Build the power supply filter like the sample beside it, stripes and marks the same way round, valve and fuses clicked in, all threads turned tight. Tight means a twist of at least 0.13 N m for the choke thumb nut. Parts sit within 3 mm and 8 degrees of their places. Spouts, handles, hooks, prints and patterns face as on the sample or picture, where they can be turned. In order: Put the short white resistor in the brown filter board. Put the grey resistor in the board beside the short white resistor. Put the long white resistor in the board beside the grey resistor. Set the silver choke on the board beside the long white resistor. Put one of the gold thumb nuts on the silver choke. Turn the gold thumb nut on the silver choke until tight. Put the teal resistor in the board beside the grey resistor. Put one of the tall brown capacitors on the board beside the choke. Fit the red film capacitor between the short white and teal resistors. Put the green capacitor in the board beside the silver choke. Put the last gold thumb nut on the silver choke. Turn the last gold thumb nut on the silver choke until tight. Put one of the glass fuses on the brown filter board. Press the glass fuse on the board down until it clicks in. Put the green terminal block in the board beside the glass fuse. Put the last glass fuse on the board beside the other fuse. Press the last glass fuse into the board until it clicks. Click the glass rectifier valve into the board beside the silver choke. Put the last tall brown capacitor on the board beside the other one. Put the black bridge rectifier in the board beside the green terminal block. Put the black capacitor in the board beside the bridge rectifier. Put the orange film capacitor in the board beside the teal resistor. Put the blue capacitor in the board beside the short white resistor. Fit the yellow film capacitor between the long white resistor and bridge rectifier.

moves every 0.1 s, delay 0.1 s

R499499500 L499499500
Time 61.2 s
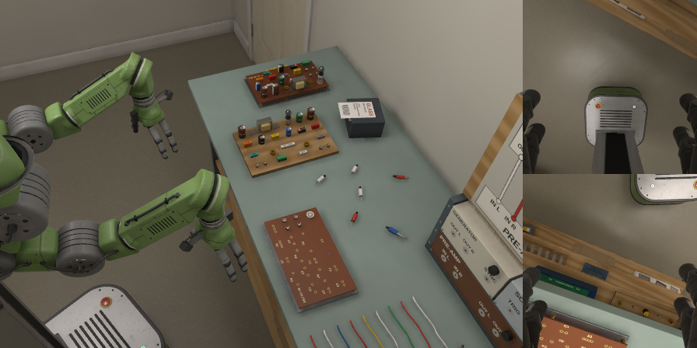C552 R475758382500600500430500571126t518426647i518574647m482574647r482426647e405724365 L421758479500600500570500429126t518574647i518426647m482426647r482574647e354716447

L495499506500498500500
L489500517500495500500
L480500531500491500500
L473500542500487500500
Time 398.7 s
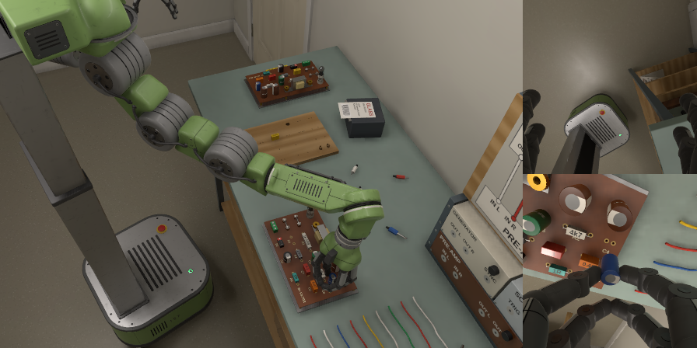C552 R542765367481597483567501426013t518486646i518515646m482506646r482495646e485700411 L402742624500600500600500499126t518574647i518426647m482426647r482574647e377696553

R499511501
hold
hold
hold
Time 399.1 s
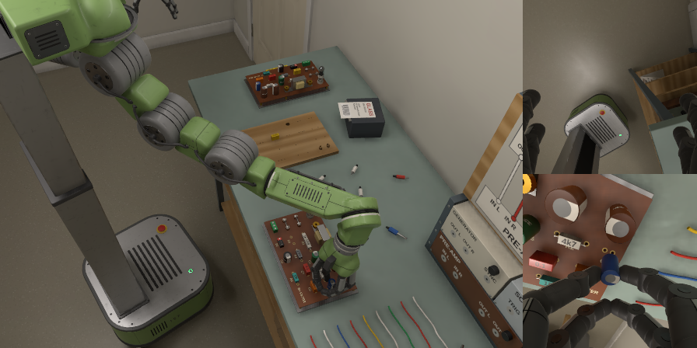C552 R542771367481597483567500426013t518486646i518515646m482506646r482495646e485702411 L402742624500600500600500499126t518574647i518426647m482426647r482574647e377696553

hold
R499499500
R499500500500501500500
R498504500500503500500
R498509501500504499500
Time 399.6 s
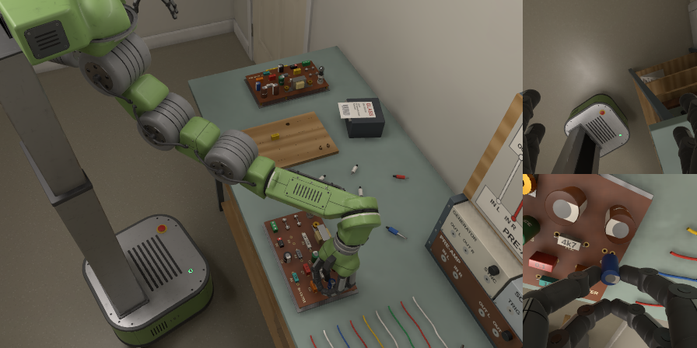C552 R542771367481597483567500426013t518486646i518515646m482506646r482495646e485702411 L402742624500600500600500499126t518574647i518426647m482426647r482574647e377696553

R498511501
R498510500
R498506500
R499501500
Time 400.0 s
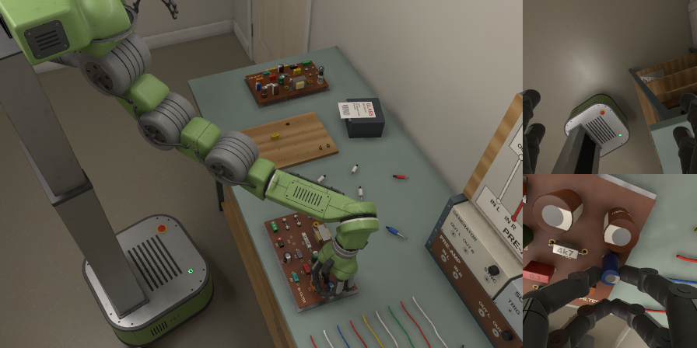C552 R542775367481597484564500424013t518486646i518515646m482506646r482495646e485703411 L402742624500600500600500499126t518574647i518426647m482426647r482574647e377696553

hold
hold
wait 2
R498499501
R498498502
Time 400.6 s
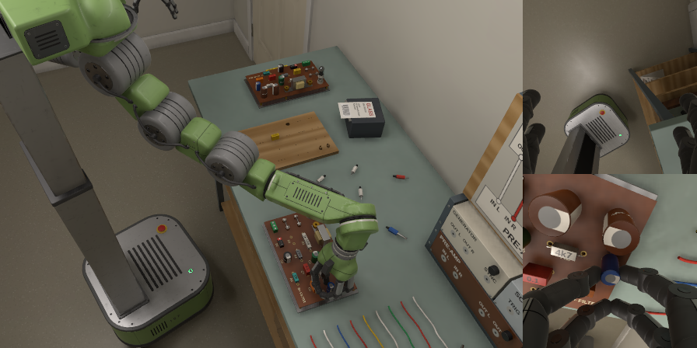C552 R542776367482597484565499424013t518486646i518515646m482506646r482495646e485703411 L402742624500600500600500499126t518574647i518426647m482426647r482574647e377696553

hold
hold
hold
Rt500504498i500494498m500494497r500506497
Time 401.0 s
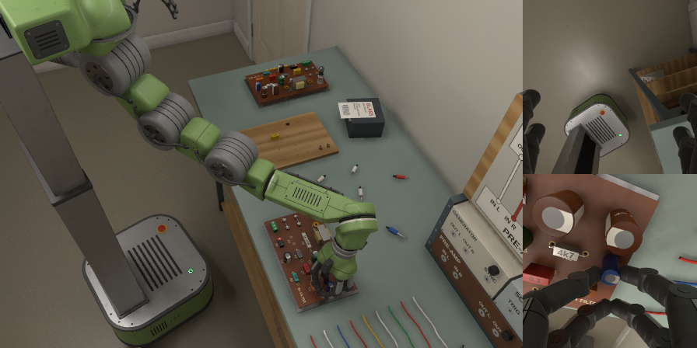C552 R542776368482597484564499424013t518486646i518515646m482506646r482495646e485703411 L402742624500600500600500499126t518574647i518426647m482426647r482574647e377696553

Rt500501500i500499500m500499500r500501500
Rt500499500i500501500m500501500r500499500
Rt500498500i500502500m500502500r500498500
Rt500498500i500502500m500502500
Rt500497500i500502500m500503500r500497500
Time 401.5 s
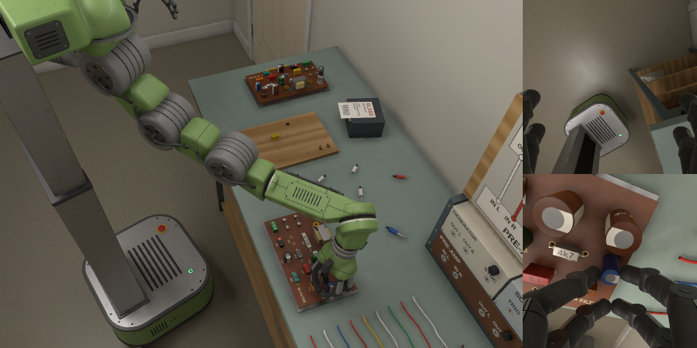C552 R542776368482597484565499424017t518485647i518517647m482508646r482493646e485703411 L402742624500600500600500499126t518574647i518426647m482426647r482574647e377696553

Rt500496500i500504500m500510500r500490500
Rt500498500i500503500r500489500
Rt500499500i500501500r500491500
Ri500499500
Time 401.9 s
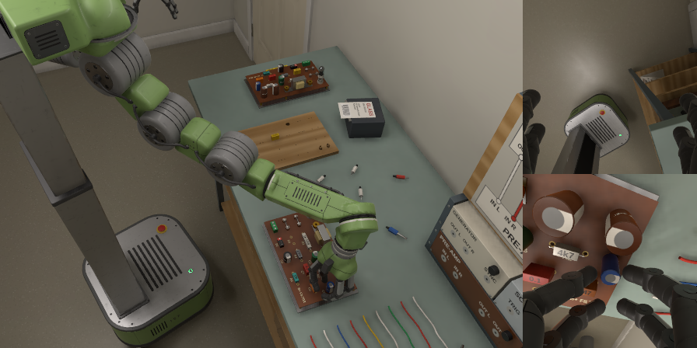C552 R542776368482597484565499424024t518481647i518520647m482516646r482486646e485703411 L402742624500600500600500499126t518574647i518426647m482426647r482574647e377696553

R498491500
R498476500m500501500
R498458505500499500500
R496444515500497501500e495493510
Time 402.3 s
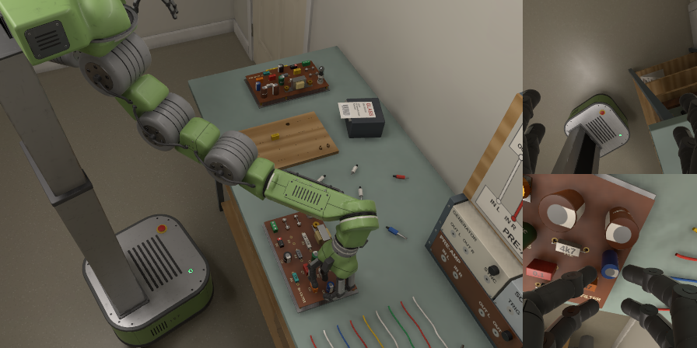C552 R542772368482597484565499424023t518481647i518520647m482519646r482481646e484703412 L402742624500600500600500499126t518574647i518426647m482426647r482574647e377696553

R492447532500492501500t500494500i500506500m500506500r500494500
R488465551500487501500t500493500m500507500r500493500
R484486565500484501500
R483501571500482501500
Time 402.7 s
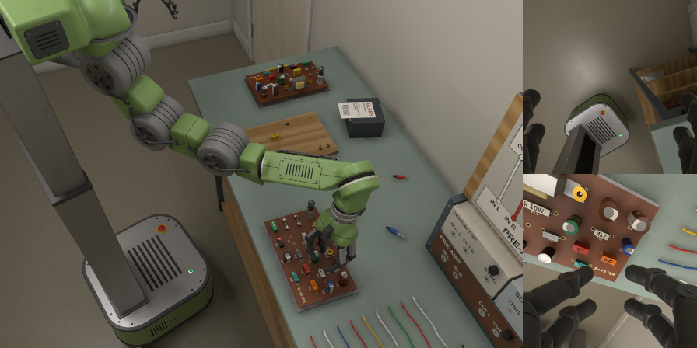C552 R540753379484597481572499431032t518476647i518524647m482523646r482477646e478703419 L402742624500600500600500499126t518574647i518426647m482426647r482574647e377696553

R483509572501481501500i500501500
R484512571501482502500
R484513571501482501500
R484513571501482501500
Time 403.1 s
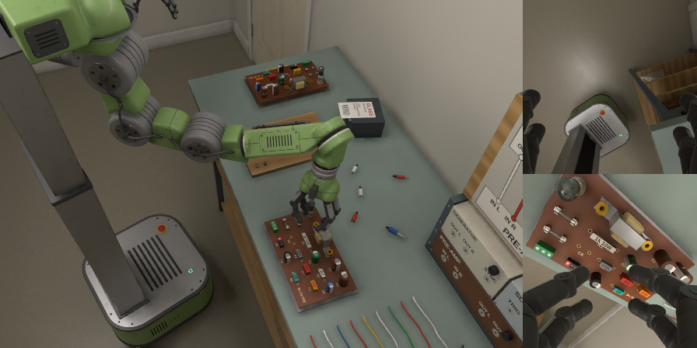C552 R533754408489597477588498452036t518474647i518526647m482526646r482474646e466709434 L402742625500600500600500499126t518574647i518426647m482426647r482574647e377696553

R483513571501481501500
R484513571501481501500e480510522
R484514571501481501500e484510521
R484513572501482501500e487508520
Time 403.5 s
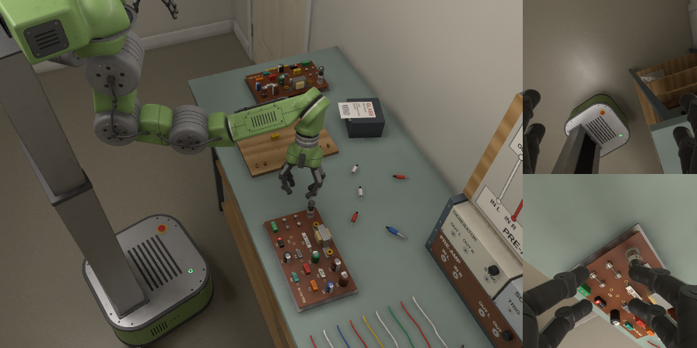C552 R527759436495597475597499476036t518474647i518526647m482526646r482474646e455714444 L402742625500600500600500499126t518574647i518426647m482426647r482574647e377696553

R484512571501482501500e490507519 Le500499501
R484513571501481501500
R484513571501481500500
R484514570501481500500
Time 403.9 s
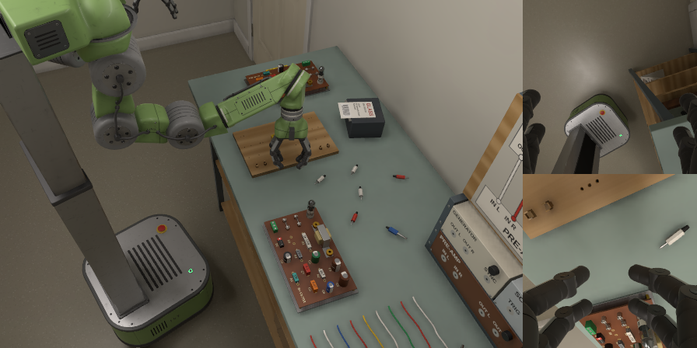C552 R521764465501597474600500502036t518474647i518526647m482526646r482474646e451717452 L402742625500600500600500499126t518574647i518426647m482426647r482574647e377696553

R484514567501482500500
R486515560501484500500
R489516548501488500500
R493516531501492500500
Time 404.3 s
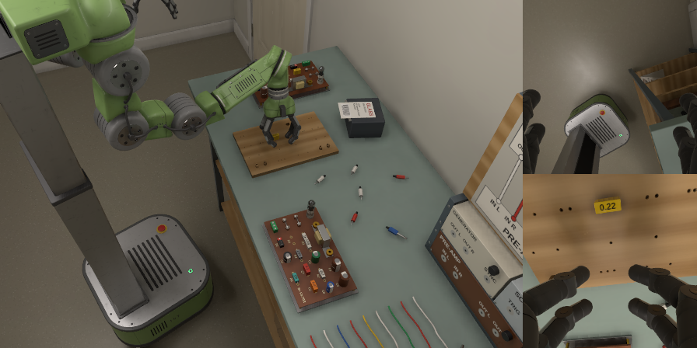C552 R516770492507596475596500527036t518474647i518526647m482526646r482474646e450718461 L402742625500600500600500499126t518574647i518426647m482426647r482574647e377696553

R495514517501495500500
R497510508501497500500
R498505504
hold
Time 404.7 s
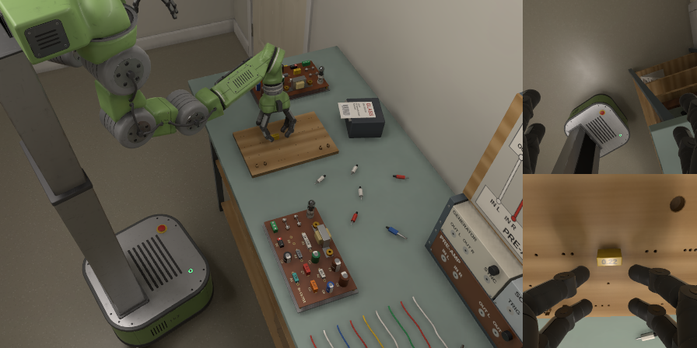C552 R514776502509596475594500535036t518474647i518526647m482526646r482474646e450719465 L402742625500600500600500499126t518574647i518426647m482426647r482574647e377696553

hold
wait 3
R500500498
hold
R500500498
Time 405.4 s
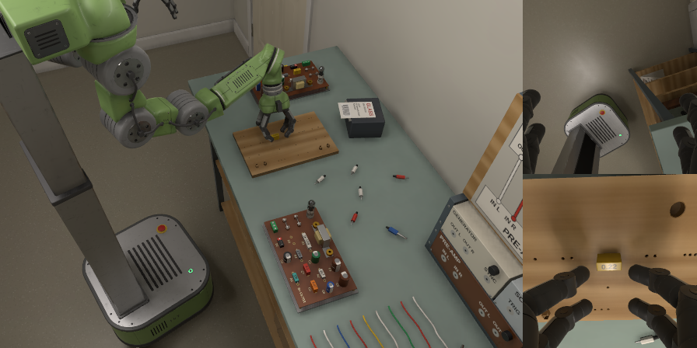C552 R514776502510597476594499535036t518474647i518526647m482526646r482474646e450719465 L402742625500600500600500499126t518574647i518426647m482426647r482574647e377696553

R500499498
hold
R500500499
R500505499
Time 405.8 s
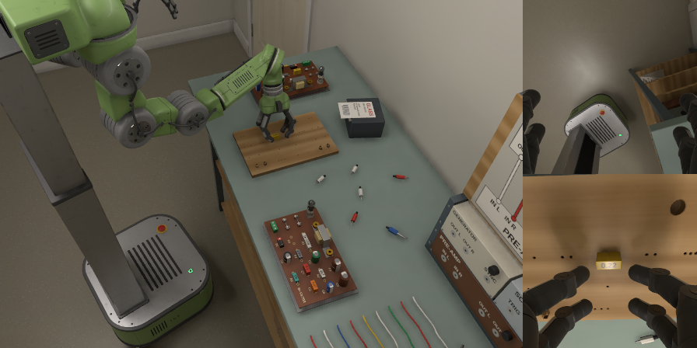C552 R514776502510597476594499535036t518474647i518526647m482526646r482474646e450719465 L402742625500600500600500499126t518574647i518426647m482426647r482574647e377696553

R500510499
R499511499
R499508499
R499505499
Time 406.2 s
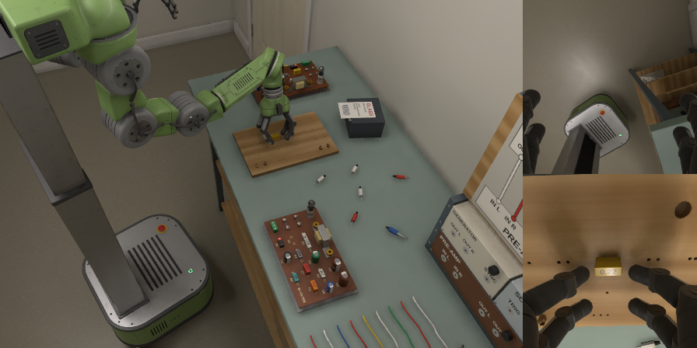C552 R514779502509597476594500535036t518474647i518526647m482526646r482474646e450720465 L402742625500600500600500499126t518574647i518426647m482426647r482574647e377696553

hold
R500499498500499500500
Rt500503500i500497500m500498500r500502500
Rt500508500i500492500m500492500r500508500
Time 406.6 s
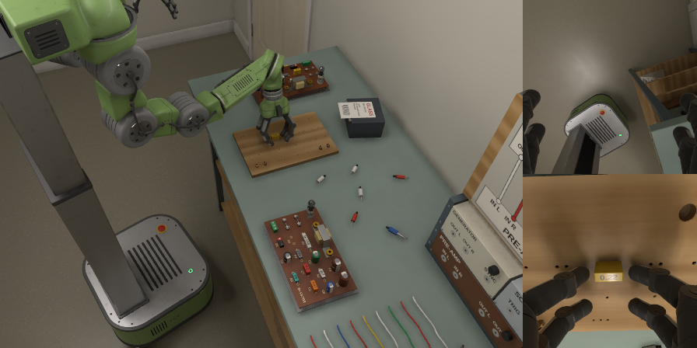C552 R514781502510597476594500535036t518474647i518526647m482526646r482474646e450721465 L402742625500600500600500499126t518574647i518426647m482426647r482574647e377696553

R499500499t500512500i500488500m500489500r500512500
Rt500505500i500496500m500492500r500508500
Rt500503499i500495498m500497499r500503499
Rt500506497i500489495m500495497r500505497
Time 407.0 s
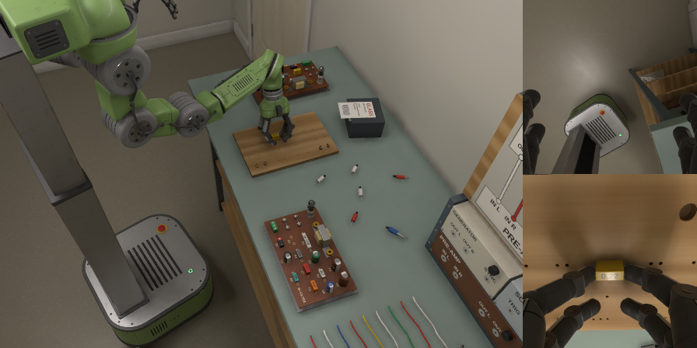C552 R514780502510597476593500536023t518481647i518520647m482517646r482483647e450721465 L402742625500600500600500499126t518574647i518426647m482426647r482574647e377696553

Rt500508496i500486494m500492496r500508496
Ri500487495
Rt500511496i500486496m500494498r500506498
hold
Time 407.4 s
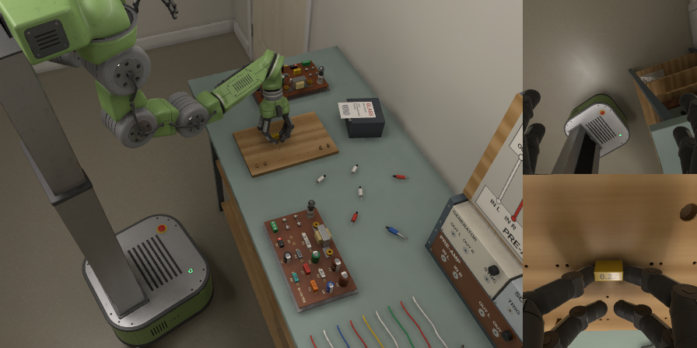C552 R514781502510597476593500536021t518481646i518518646m482510643r482490643e450721465 L402742625500600500600500499126t518574647i518426647m482426647r482574647e377696553

Rm500498500
R500497499
R500489498500501500500
R500480495500503500500
